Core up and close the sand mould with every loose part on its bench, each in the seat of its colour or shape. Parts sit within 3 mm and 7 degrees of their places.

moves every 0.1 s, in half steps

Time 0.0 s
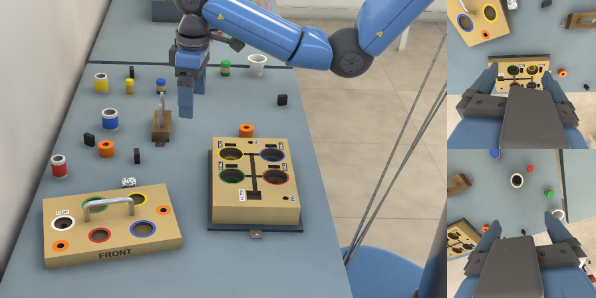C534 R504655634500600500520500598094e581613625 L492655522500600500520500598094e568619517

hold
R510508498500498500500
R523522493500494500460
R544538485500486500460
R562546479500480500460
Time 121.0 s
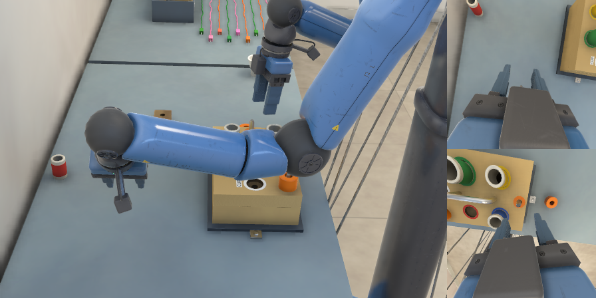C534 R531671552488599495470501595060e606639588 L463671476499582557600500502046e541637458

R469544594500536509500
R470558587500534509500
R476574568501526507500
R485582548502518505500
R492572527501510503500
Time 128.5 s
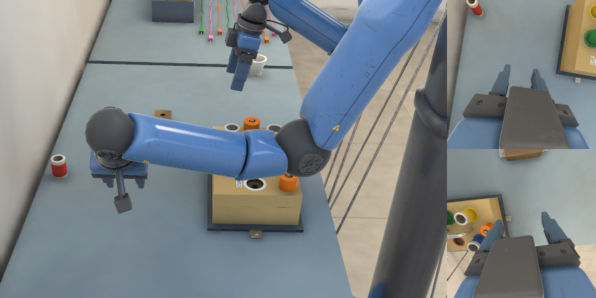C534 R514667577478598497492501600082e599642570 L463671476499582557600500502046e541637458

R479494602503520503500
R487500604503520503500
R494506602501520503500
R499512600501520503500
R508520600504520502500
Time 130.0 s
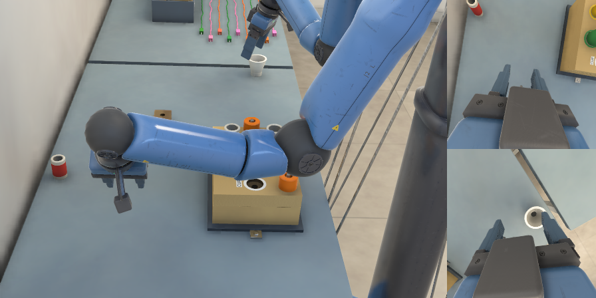C534 R531685658473596513545501589082e574645577 L463671476499582557600500502046e541637458

R522526538501508498500
R512516518
hold
R500498500502500501500
hold
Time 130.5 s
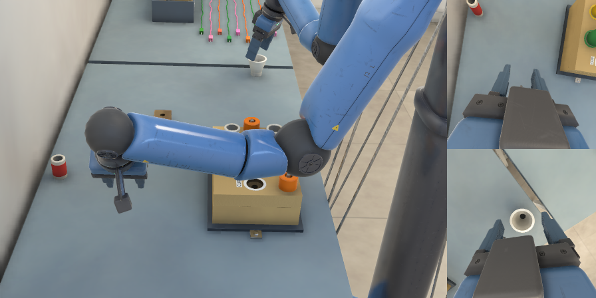C534 R534689663474596514548500588082e573645580 L463671476499582557600500502046e541637458

R500502500
R500514500
R500524500
R500528500
R499528497500502500460
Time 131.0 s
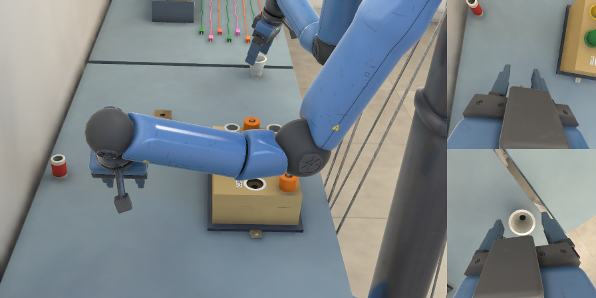C534 R534693664474595514548500588082e574645579 L463671476499582557600500502046e541637458

R501518498500502500460
R501508498500500500460
R500502500500500500460
R500500500500500500460
R500500500500500500490
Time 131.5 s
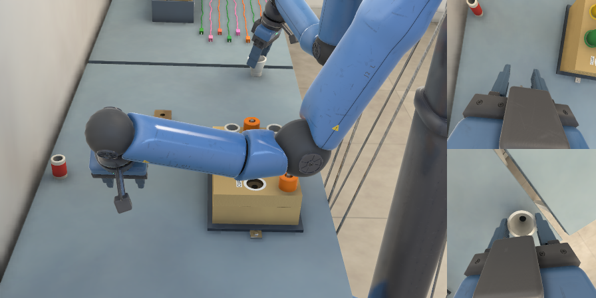C534 R534696663474595514548500588057e574645579 L463671476499582557600500502046e541637458

R500500500500500500490
R500500500500500500490
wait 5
R489484484502496501500
R476466465502490501500
R462454444501484503500
R450448425500478504500
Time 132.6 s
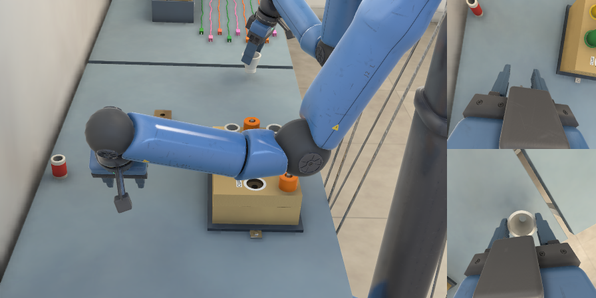C534 R528688654472595513540500592057e575645575 L463671476499582557600500502046e541637458

R445450417502476505500
R445452412502476505500
R445452412499476506500
R447450413498474505500
R449450412500474504500
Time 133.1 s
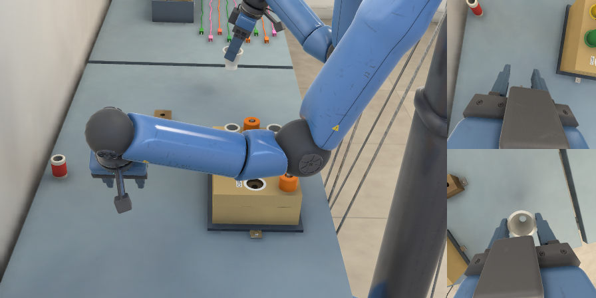C534 R513674630465594507518499598057e580645567 L463671476499582557600500502046e541637458

R454452412500476504500
R457456411498476504500
R461460410498474504500
R466466410498474504500
R467470411498476504500
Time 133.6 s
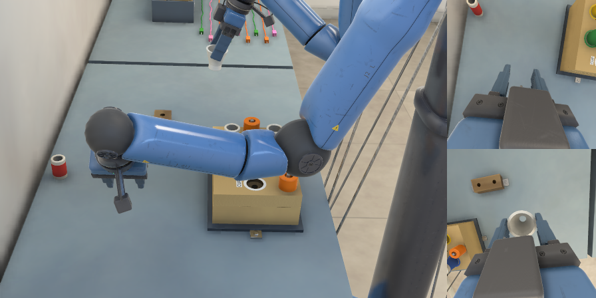C534 R502664605462593499494499600057e584645567 L463671476499582557600500502046e541637458

R474474410498476504500
R479478410499474502500
R483480409497474501500
R489482407497476501500
R495482408499476502500
